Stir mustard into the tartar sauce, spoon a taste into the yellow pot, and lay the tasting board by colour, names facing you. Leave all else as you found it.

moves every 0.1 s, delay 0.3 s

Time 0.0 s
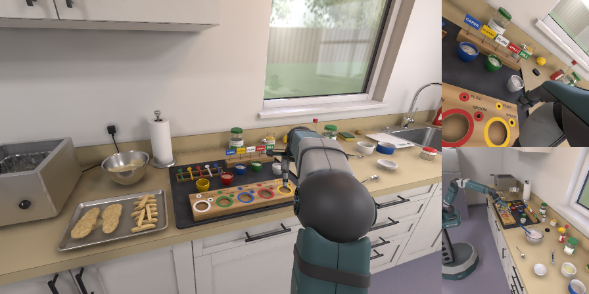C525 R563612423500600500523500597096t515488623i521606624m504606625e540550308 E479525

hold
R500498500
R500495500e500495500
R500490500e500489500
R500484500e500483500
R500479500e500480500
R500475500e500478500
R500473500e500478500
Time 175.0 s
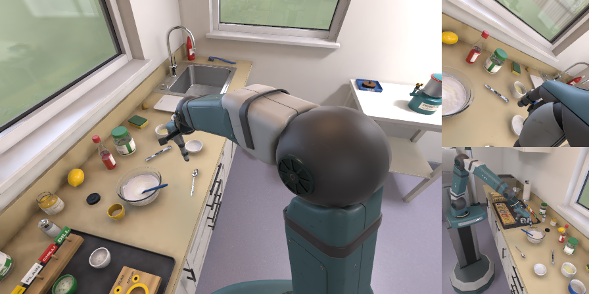C545 R466625377500600500446500584072t515488623i515606624m506544574e528538286 E498544

B459501480
B449501475
R501499499 B441501472
B435502469
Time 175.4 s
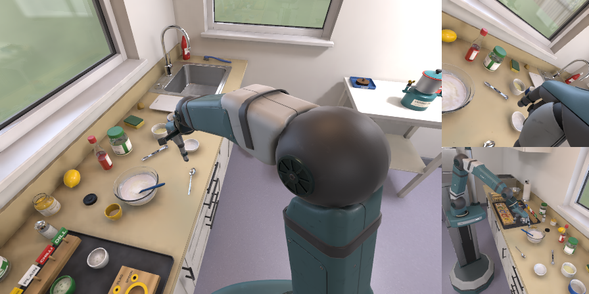C545 R465625376500600500446500584072t515488623i515606624m506544574e528538285 E498544

B432502466
B433502468
B437502471
B444502473
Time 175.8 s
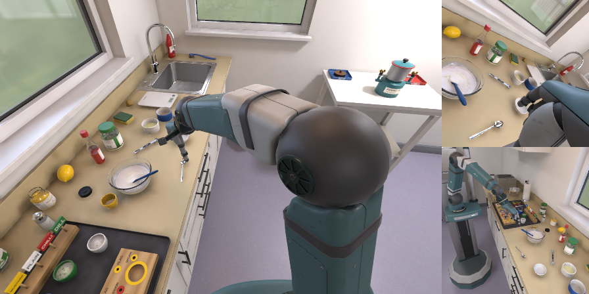C545 R465625377500600500446500584072t515488623i515606624m506544574e528538285 E498544

B453501478
B464501484
B477500489
B490500496
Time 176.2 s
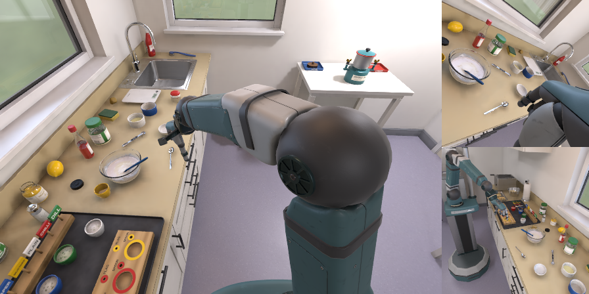C545 R465625377500600500446500584072t515488623i515606624m506544574e528538286 E498544

B497500505
B499500515
B497500528
R499499498 B495500540
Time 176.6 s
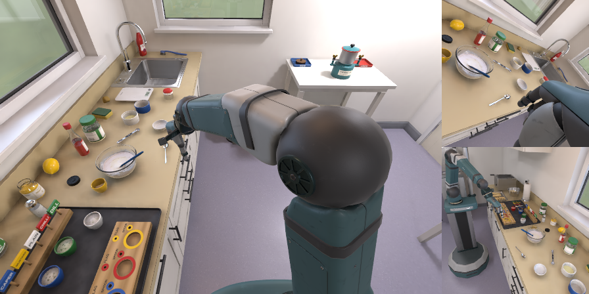C545 R465625377500600500446500584072t515488623i515606624m506544574e528538286 E498544

B493500550
R499500499 B492500559
B491500567
B491500574
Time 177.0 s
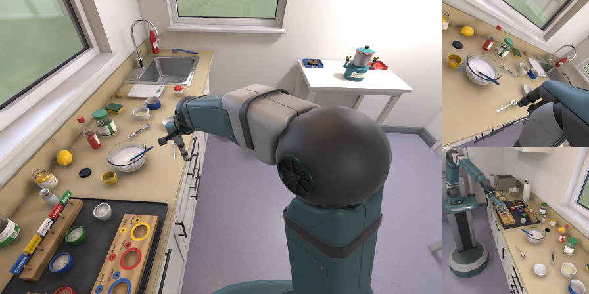C545 R465625377500600500446500584072t515488623i515606624m506544574e528538286 E498544

B490499579
R500500500 B489499583
B489499585
R499499499 B489499584
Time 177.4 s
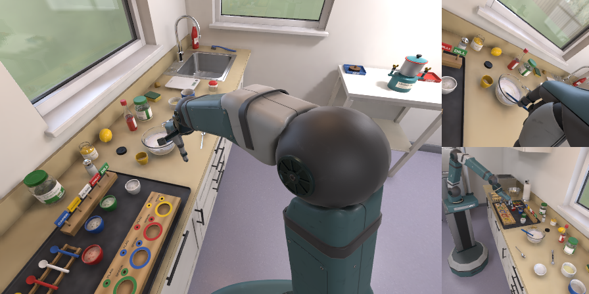C545 R465625376500600500446500584072t515488623i515606624m506544574e528538286 E498544

B489499582
R500500500500500500500 B489499578
B491499573
B492500566
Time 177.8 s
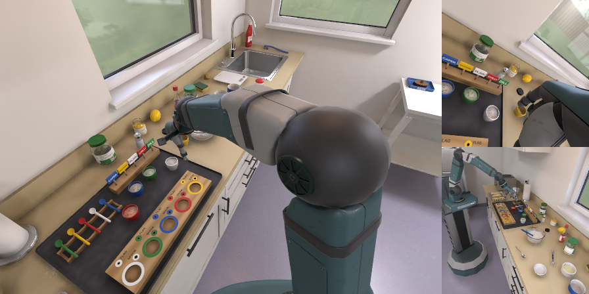C545 R465625376500600500446500584072t515488623i515606624m506544574e528538286 E498544

R501500501 B493500557
B493500548
B495500538
R501500500 B496500526
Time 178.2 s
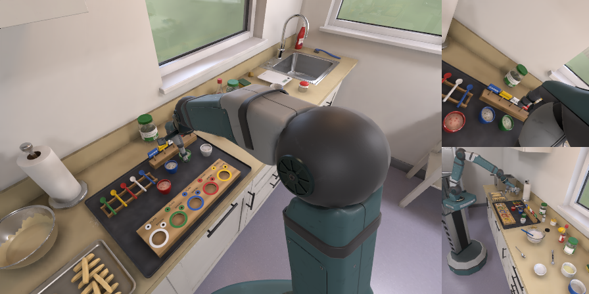C545 R465625376500600500446500584072t515488623i515606624m506544574e528538286 E498544

B498500514
R501500501
hold
hold
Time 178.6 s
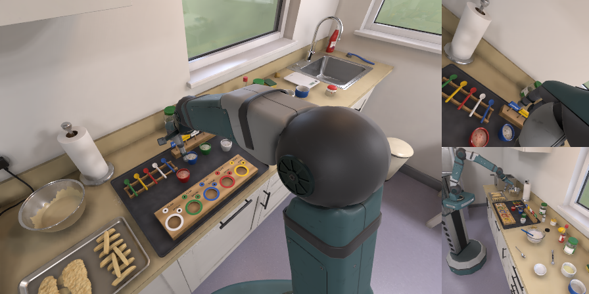C545 R465625377500600500446500584072t515488623i515606624m506544574e528538286 E498544

R500500500
hold
hold
hold
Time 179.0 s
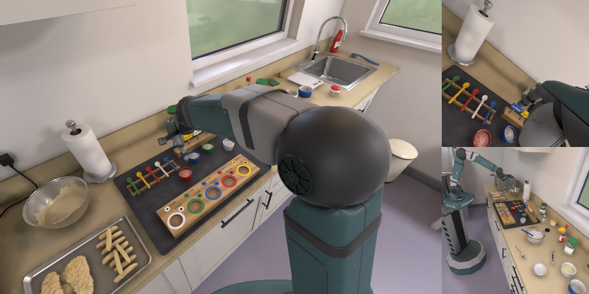C545 R465625377500600500446500584072t515488623i515606624m506544574e528538286 E498544

hold
hold
hold
hold
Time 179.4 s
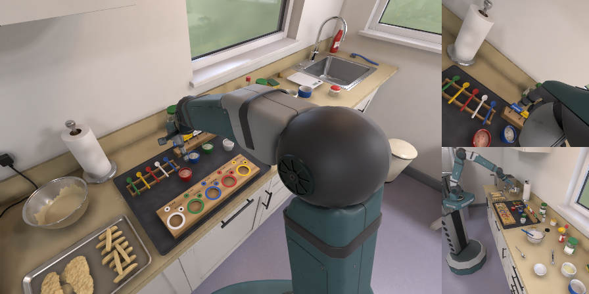C545 R465625377500600500446500584072t515488623i515606624m506544574e528538286 E498544

hold
hold
hold
hold
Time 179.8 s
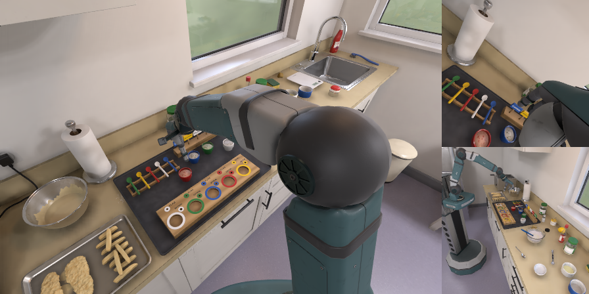C545 R465625377500600500446500584072t515488623i515606624m506544574e528538286 E498544

hold
hold
hold
hold
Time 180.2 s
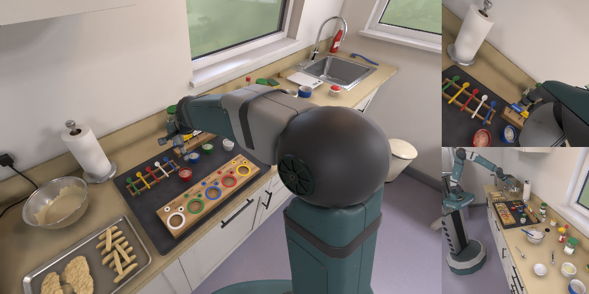C545 R465625377500600500446500584072t515488623i515606624m506544574e528538286 E498544

hold
hold
hold
hold
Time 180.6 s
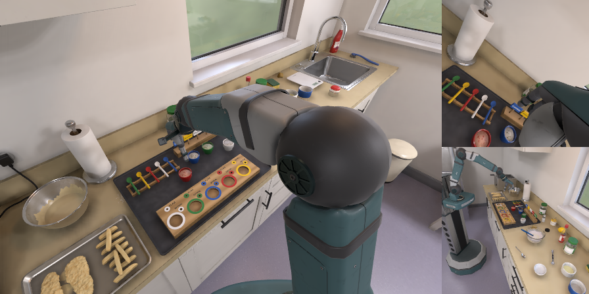C545 R465625377500600500446500584072t515488623i515606624m506544574e528538286 E498544

hold
hold
hold
hold
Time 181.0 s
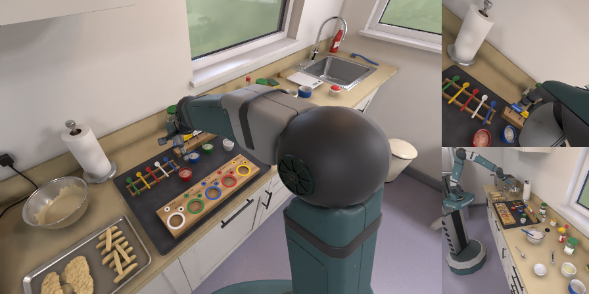C545 R465625377500600500446500584072t515488623i515606624m506544574e528538286 E498544

hold
hold
hold
hold
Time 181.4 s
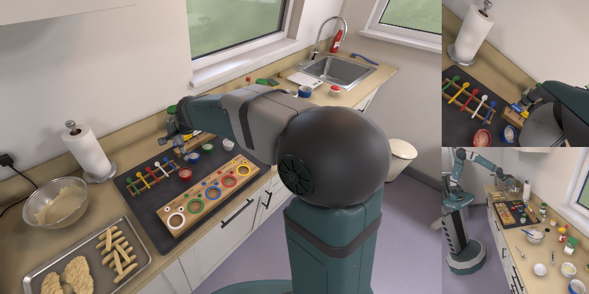C545 R465625377500600500446500584072t515488623i515606624m506544574e528538286 E498544

hold
hold
hold
hold
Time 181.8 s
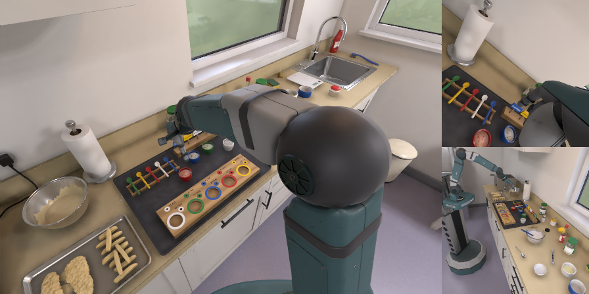C545 R465625377500600500446500584072t515488623i515606624m506544574e528538286 E498544

hold
hold
hold
hold
